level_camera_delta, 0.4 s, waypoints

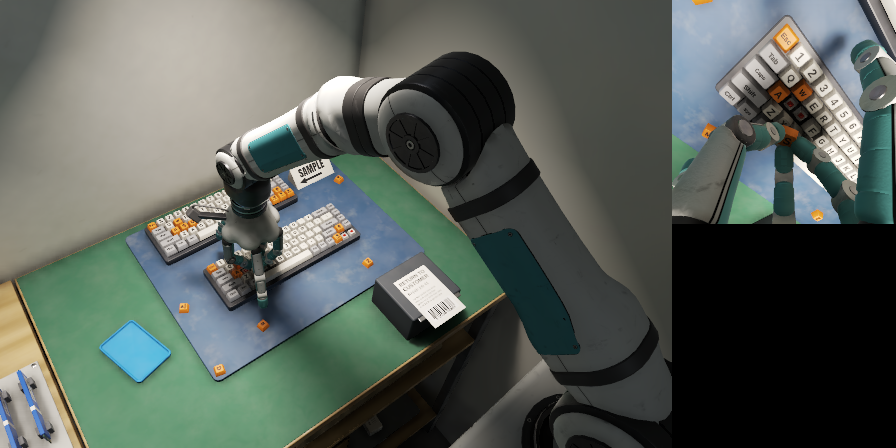R -108 820 613, 0 100 0, 84 0 54, 10, tips 0 -12 146, 89 -28 145, 9 12 147, -7 9 146, -90 -29 145. Base. Camera 895, 4 75 65, 100 -5 0

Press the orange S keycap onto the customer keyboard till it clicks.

R480517504500543500490t500504498i501500500m496495497r502498499l500500500 B500500500
